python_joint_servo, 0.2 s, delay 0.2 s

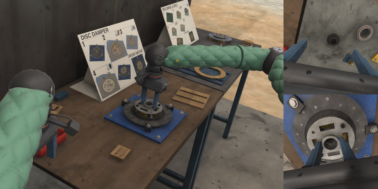R joints 113 79 -111 113 -86 90 -45, 649 -532 70, 0 0 -100, 98 -20 0, 42. L joints 97 35 -83 102 98 -99 69, 754 71 176, 0 0 -100, 0 100 0, 110. Torso joints 571. Camera 406 534 707, 22 -85 -48, -94 -32 12
right.servo_j([1.979, 1.385, -1.938, 1.973, -1.502, 1.567, -0.791])
right.gripper.move(0.042)
left.servo_j([1.700, 0.605, -1.453, 1.789, 1.711, -1.730, 1.202])
left.gripper.move(0.110)
torso.move(0.571)

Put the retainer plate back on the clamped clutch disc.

right.servo_j([1.966, 1.388, -1.940, 1.975, -1.511, 1.554, -0.791])
right.gripper.move(0.032)
